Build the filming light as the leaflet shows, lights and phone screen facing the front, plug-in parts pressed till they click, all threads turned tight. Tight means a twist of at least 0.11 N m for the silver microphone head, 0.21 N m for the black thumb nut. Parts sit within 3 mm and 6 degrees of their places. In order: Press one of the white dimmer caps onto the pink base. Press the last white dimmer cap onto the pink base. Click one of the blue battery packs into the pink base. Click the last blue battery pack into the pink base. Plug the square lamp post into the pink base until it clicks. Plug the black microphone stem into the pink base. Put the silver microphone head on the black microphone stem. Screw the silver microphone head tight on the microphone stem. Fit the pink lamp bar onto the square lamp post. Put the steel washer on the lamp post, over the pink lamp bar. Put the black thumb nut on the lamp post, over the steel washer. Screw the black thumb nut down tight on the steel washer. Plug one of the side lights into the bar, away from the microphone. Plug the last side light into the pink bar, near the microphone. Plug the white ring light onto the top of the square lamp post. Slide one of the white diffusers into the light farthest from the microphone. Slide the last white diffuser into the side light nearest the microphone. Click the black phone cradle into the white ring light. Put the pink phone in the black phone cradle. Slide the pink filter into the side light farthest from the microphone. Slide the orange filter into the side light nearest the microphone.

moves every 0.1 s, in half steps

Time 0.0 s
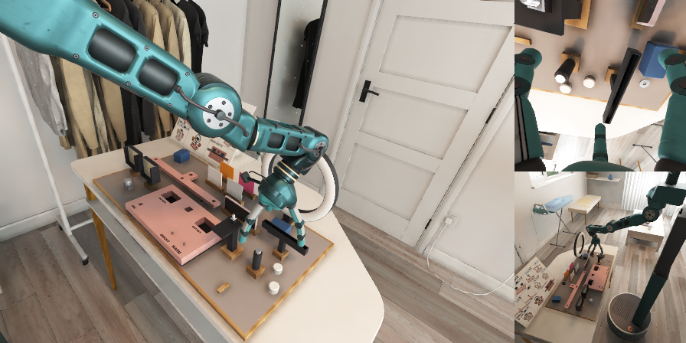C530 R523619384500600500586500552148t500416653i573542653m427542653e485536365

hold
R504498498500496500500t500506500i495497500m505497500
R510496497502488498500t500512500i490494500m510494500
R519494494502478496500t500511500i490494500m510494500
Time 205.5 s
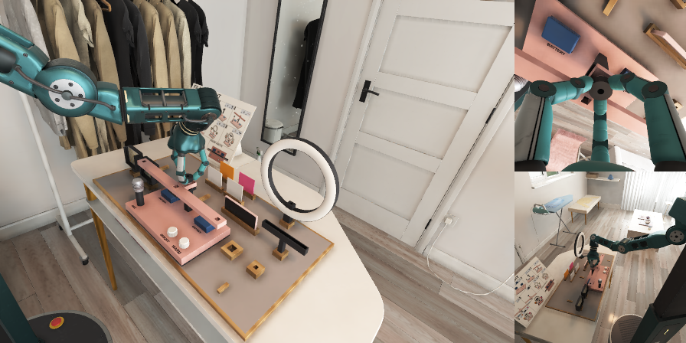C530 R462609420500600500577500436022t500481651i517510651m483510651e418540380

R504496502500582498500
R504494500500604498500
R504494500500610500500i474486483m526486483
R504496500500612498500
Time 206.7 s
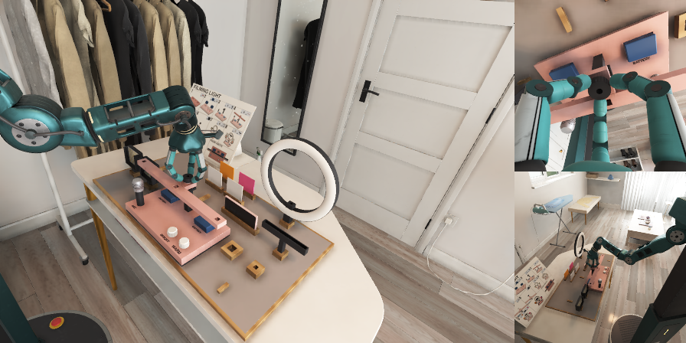C530 R463608420501600499506499400030t500478651i520511652m479512652e403557373

R498502500500388502500t500496502i500500501m498501501
R498502500500386502500t500499501i499499500m501499500
R498500500502392504500t500509497i487493494m513492494
R496498500502464504500t500519491i477487486m524486486
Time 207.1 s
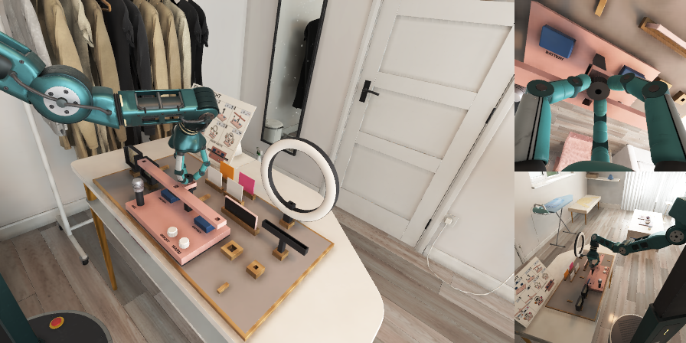C530 R463608420500600500573500432024t500478651i515509650m481511651e416543379

R498498500500554502500t500498501i500500502m498501501
R498498500500600500500t500505498i495497498m508496497
R496498500500610500500t500514494i485491492m519489490
R496500500500610500500t500521489i476486483m528483481
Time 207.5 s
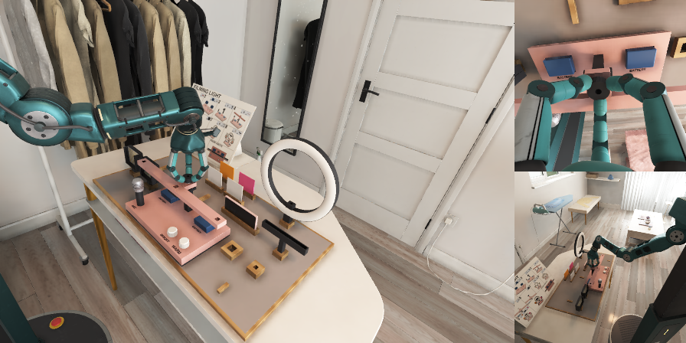C530 R463608420500600499510499400023t500480651i515508651m482511651e407553374

R496500502500610500500t500517492i479488487m523486486
R496500502500610498500t500507497i492495495m510494495
R496498504502604498500t500498500i501501500m499500500
R498498504502536498500t500498500i502501500m499501500
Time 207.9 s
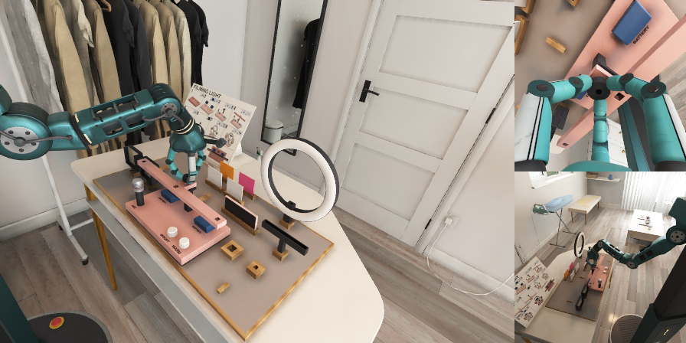C530 R463608420499600500440500420026t500478651i517510651m480511652e397561373

R498500504500448500500t500497500i502501500m498501500
R500502502498402500500
R502502500500390500500
R502500500500390500500
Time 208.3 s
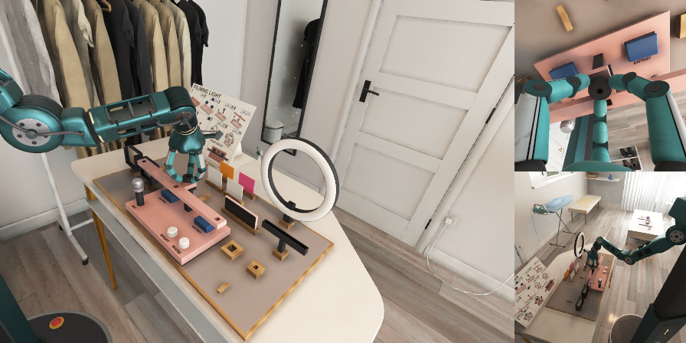C530 R463608420500600499507499400030t500476651i518511651m479512652e403557373

R500498502502388500500t500499501i502501501m500500501
R500498500500388500500t500502502m503498501
R500498500500396502500t500502501
R500498502500466502500t500504500m504498500
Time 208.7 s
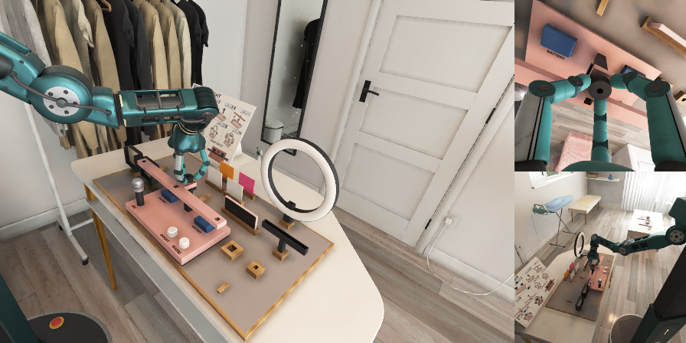C530 R463608420500600500573500432029t500478653i520512652m480511653e416543379

R502500500500554500500t500504498i494496498m506496497
R500502498500600500500t500511495i484491493m516491492
R498498500502610500500t500518491i477487487m524486486
R498498502500612498500t500518491m524486486
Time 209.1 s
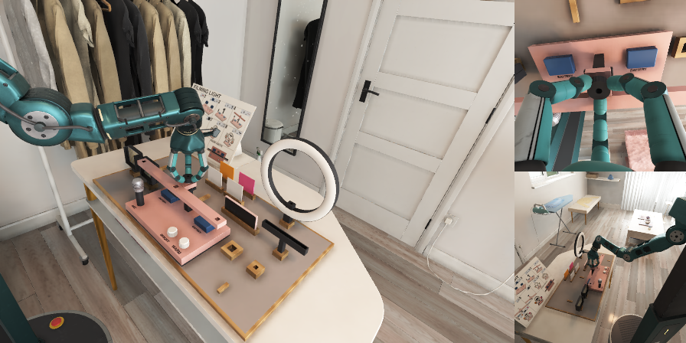C530 R463608420499600499510499401023t500479652i516509651m483510652e407553374

R498498502500612498500t500516492i483490490m519489488
R498498502500612498500t500506497i493496496m508495496
R500498504500606498500t500499500i501500500m499500500
R500498504502536498500t500499500i501501500m499501500
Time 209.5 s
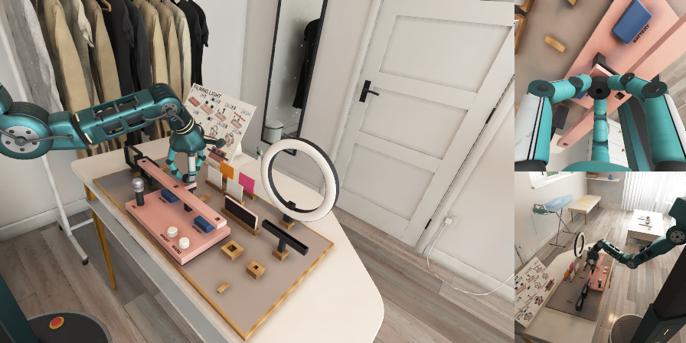C530 R462608420499600500440499420026t500478652i517510651m481511652e397561373

R500498504502448498500t500498500i501501500m499501500
R502500502500402498500t500498500i501500500m498501500
R504500500500390498500t500497500i501500499
R502500500500388500500t500499500m498501500
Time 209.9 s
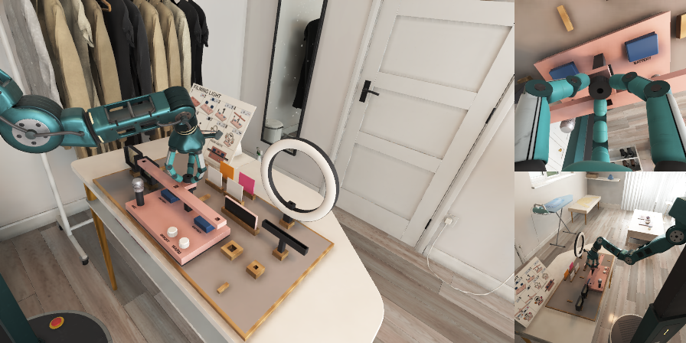C530 R463608420500600499507499400031t500475652i519511651m480512652e403557373

R502498500500390500500t500500501i501500501m501499500
R502498500500390500500t500504501i499499502m504498500
R500498500500396502500
R500498500500466502500t500502499i499499499m502499499
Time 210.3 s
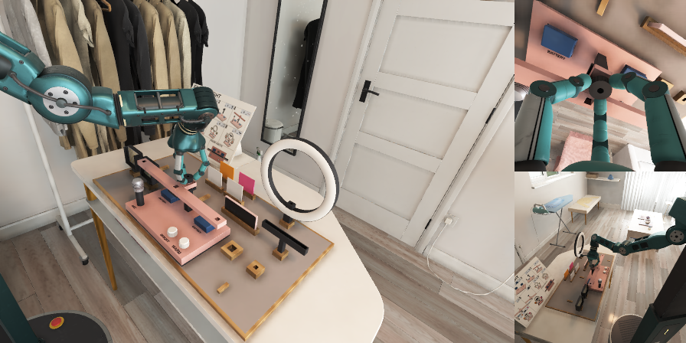C530 R462608420500600500573500432028t500478653i519511653m480511653e416543379

R502500500500554500500t500507496i491495495m510494495
R502502498500600500500t500513493i484491490m519489489
R500498500500610500500t500517491i480489488m523487486
R500498500500610498500t500520490i477487485m526485483
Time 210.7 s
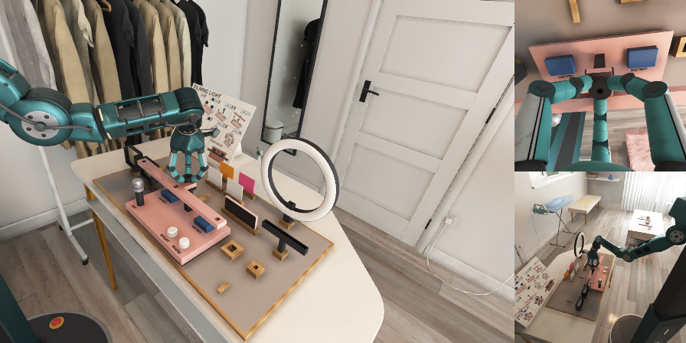C530 R463608420499600499510499400023t500480651i516509650m482510652e407553374

R500498500500610498500t500517492i480488488m523487486
R500498500500610498500t500507497i491495496m510494495
R498496500500604498500t500499500i501500500m499500500
R498496502500536498500t500498500i501501500
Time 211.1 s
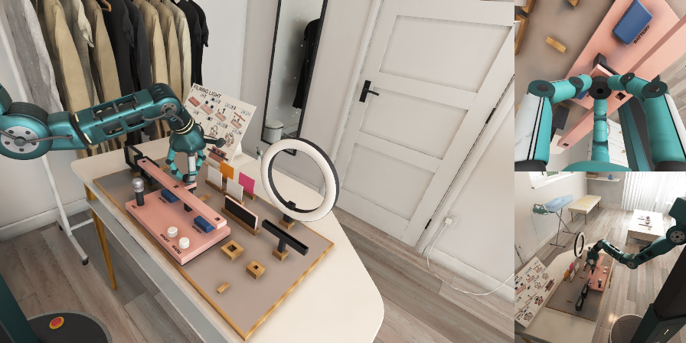C530 R462608420500600500440500420026t500478652i518510651m481511652e397561373

R500498502500448500500t500498500i502501500m499501500
R500500500500400500500t500498500m499501500
R502502498500390500500t500499500i500500499
R500502500500388502500
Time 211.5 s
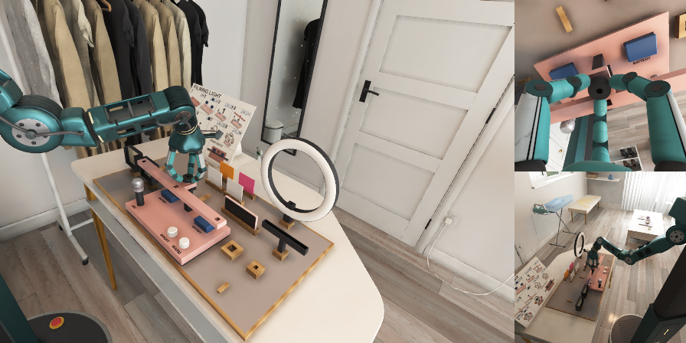C530 R463608420501600499507499400029t500477651i519511651m480512652e403557373

R500500502502388502500t500499501i501501501m501500500
R500498500502390502500t500503501i499500502m503498500
R500498500500392502500m500500501
R498498500500426502500t500501500i499499500m502499499
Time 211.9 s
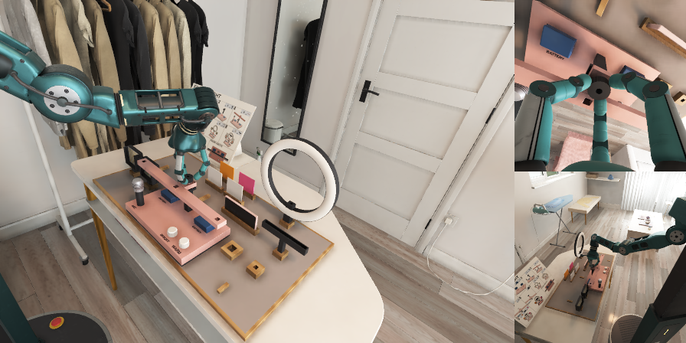C530 R463608421500600500576500435028t500478653i519511652m480512653e416543379

R498498500500472502500t500510496i488493494m514492493
Rt500514493i483490490m520488489
R500498498500500500500i485492492
Rt500511495i487492493m517490491
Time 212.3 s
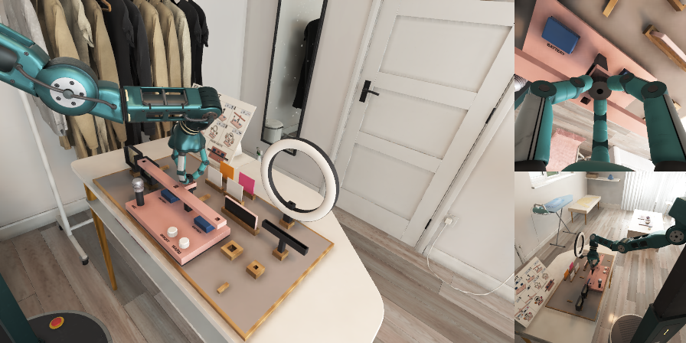C530 R462608420500600500580500440023t500480652i516509651m482510652e418540380

R500498500500504500500
R500498498500538500500
R502498498500582498500
R500498498500604498500
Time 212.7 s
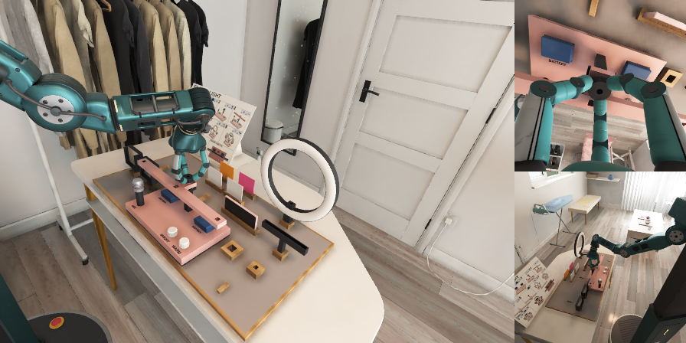C530 R463608420500600499549499413023t500480652i516509651m482511652e414547377

R500498498500610500500t500513494i485491491m520489489
R500498500500610500500t500515492i482490489m522487487
R498498500500610498500t500514494i484491491m520489489
R498498500500610498500t500506498i493496497m509495496
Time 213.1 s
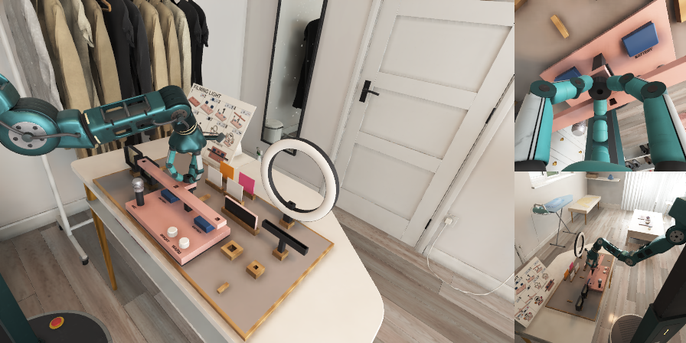C530 R463608420500600499468499405023t500480651i516509651m482511652e401558373

R498498500500604498500t500499500i501500500m499500500
R498498502500534498500t500498500i501501500
R498498502500448500500t500498500i501501500m499501500
R500500500500402502500t500498500i501501500m498501500
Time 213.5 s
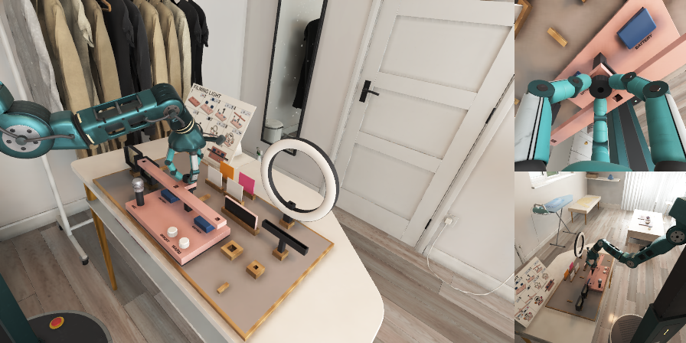C530 R462608420500600499465499406028t500478652i519511652m480512652e398560373

R502502500500390500500t500498500i501501499
R500500500500388500500
R500500500500388502500t500501501i500500501m501499500
R500500500500388502500t500504500i499499501m504498500
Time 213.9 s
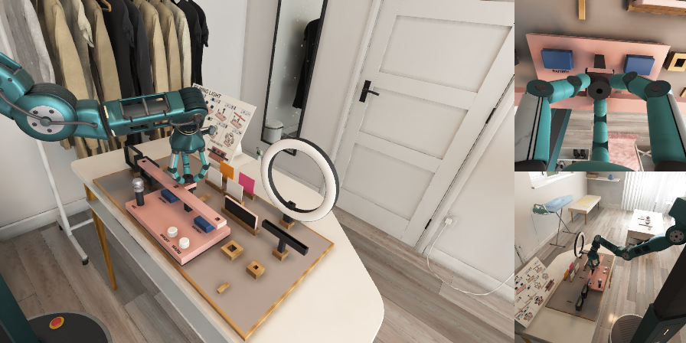C530 R463608420501600499547499412030t500477652i520511652m479512652e410551375

R500498500502396502500t500504500i498499501
R500498500502466502500t500504498i496498498m505497498
R500498500500554500500t500511495i487492493m514492492
R500500498498600500500t500517492i480488488m523487487
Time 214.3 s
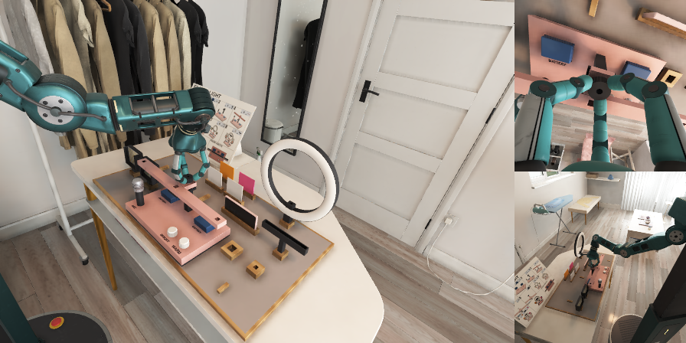C530 R463608420500600499549499413023t500480651i516509651m482511652e413547377

R498498498500610500500t500515493i482490490m521488488
R498498500500610500500t500517491i479488487m524486485
R498498500500610498500t500515493i483490490m520488488
R498498500500612498500t500506497i492496496m509495496
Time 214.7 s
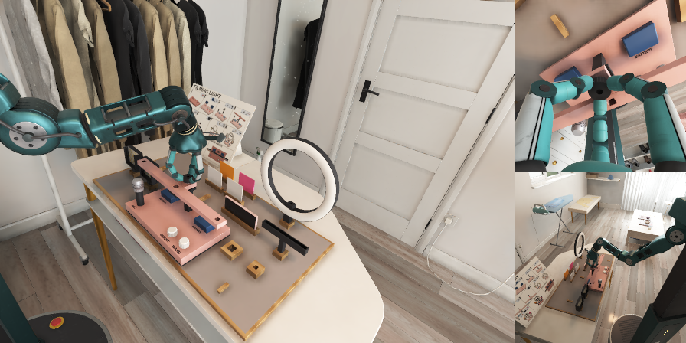C530 R463608420499600499469499405023t500481651i516509651m482510652e401558373

R498496502500604498500t500499500i501500500m499500500
R498496502500534498500t500499500
R498498502500448498500t500498500i501501500m499501500
R500500500500402498500t500498500i501500500m498501500
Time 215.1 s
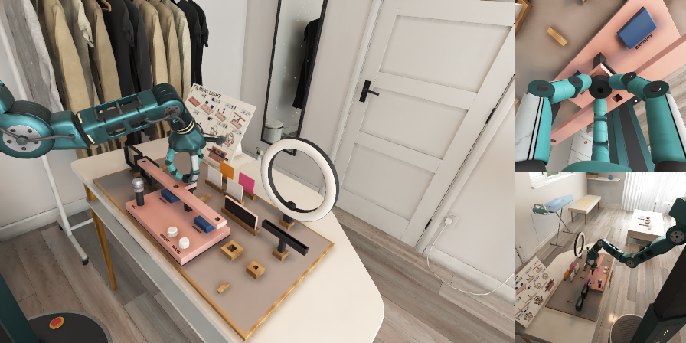C530 R462608420500600499466499406028t500478652i519511651m480511652e398560373

R502500500500390500500t500498500
R502500500500390500500
R502500500500390500500t500500501i501500501m501499500
R500500500500390502500t500503501i498499501m504498500
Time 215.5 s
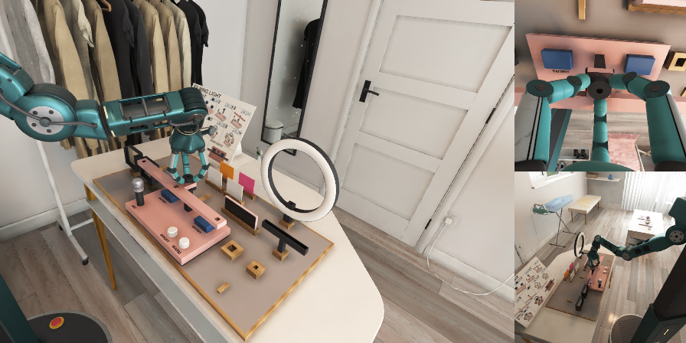C530 R463608420501600499547499412030t500477652i519511652m479512652e409551375

R500498500502396502500t500504500
R500498502502464502500t500505498i494496497m507496497
R502498500500552500500t500512494i484491491m517490491
R500498498498600500500t500515492i480489488m521488487
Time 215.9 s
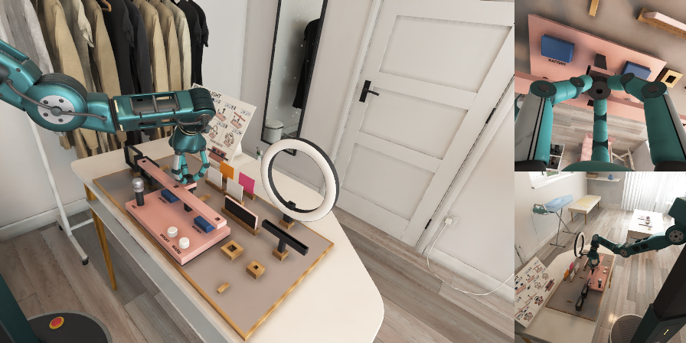C530 R463608420500600499550500413023t500480652i516509651m482510652e414547377

R498498500500610498500t500512495i485491492m517490491
R500498502500610498500t500513493i483490490m518489489
R500498502500610498500t500512494i485491491m517490490
R498498502500610498500t500505498i493496497m507496497
